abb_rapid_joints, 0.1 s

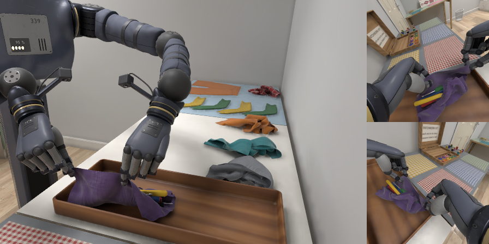R joints 46 32 -67 117 13 -86 108, 530 -56 100, 23 40 -88, 88 -47 2, 0, tips 15 41 123, 17 53 124, 7 45 63, -10 42 56, -22 42 51. L joints 78 24 -91 65 112 -43 -19, 633 20 101, -19 -25 -95, -64 76 -7, 0, tips 16 -40 123, 17 -53 124, 7 -45 63, -10 -43 56, -22 -42 51. Torso joints 659. Base. Camera 1056 -220 401, -69 64 -34, 67 74 4
T_ROB_R: MoveAbsJ [46.5,32.2,-66.9,117.5,13.4,-85.6,107.8], vmax, fine, tool0;
T_ROB_R: g_MoveTo 0.0;
T_ROB_R: Set_thumb [15.4,40.7,122.6];
T_ROB_R: Set_index [16.7,52.9,123.6];
T_ROB_R: Set_middle [6.6,44.8,62.8];
T_ROB_R: Set_ring [-10.5,42.5,56.0];
T_ROB_R: Set_little [-22.0,42.1,51.1];
T_ROB_L: MoveAbsJ [77.5,24.2,-90.9,64.6,112.0,-43.4,-18.5], vmax, fine, tool0;
T_ROB_L: g_MoveTo 0.0;
T_ROB_L: Set_thumb [15.5,-40.2,123.0];
T_ROB_L: Set_index [16.6,-52.8,124.1];
T_ROB_L: Set_middle [6.6,-45.1,63.0];
T_ROB_L: Set_ring [-10.0,-43.0,55.9];
T_ROB_L: Set_little [-21.8,-41.5,51.1];
Set_torso [658.9];
Set_base [0.0,0.0,0.0];

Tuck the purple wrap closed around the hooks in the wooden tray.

T_ROB_R: MoveAbsJ [45.8,32.9,-66.8,116.4,13.0,-83.5,107.5], vmax, fine, tool0;
T_ROB_R: Set_thumb [16.8,52.0,118.5];
T_ROB_R: Set_index [18.6,42.0,118.8];
T_ROB_R: Set_middle [6.6,44.8,62.7];
T_ROB_R: Set_ring [-10.5,42.4,55.7];
T_ROB_R: Set_little [-21.5,42.1,50.9];
T_ROB_L: MoveAbsJ [75.5,22.9,-87.6,60.0,116.5,-47.6,-22.7], vmax, fine, tool0;
T_ROB_L: Set_thumb [16.3,-52.4,118.4];
T_ROB_L: Set_index [18.5,-40.8,119.1];
T_ROB_L: Set_middle [6.6,-45.1,62.9];
T_ROB_L: Set_ring [-10.1,-43.3,55.7];
T_ROB_L: Set_little [-21.2,-40.8,51.4];
